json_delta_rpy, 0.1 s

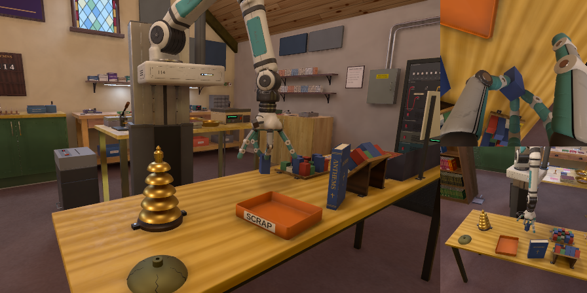R 426 252 851, 0 0 -100, -94 34 0, 28, tips 0 -23 146, 94 -30 143, 11 19 145, -11 19 145, -96 -31 142. Camera 1189 -279 1055, -89 41 -19, 42 91 2

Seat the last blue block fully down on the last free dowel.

{"arm": {"position": {"x": -1.5, "y": 23.4, "z": 4.6}, "rotation": {"roll": 0.2, "pitch": 0.1, "yaw": 2.2}, "grip": 0.09}}
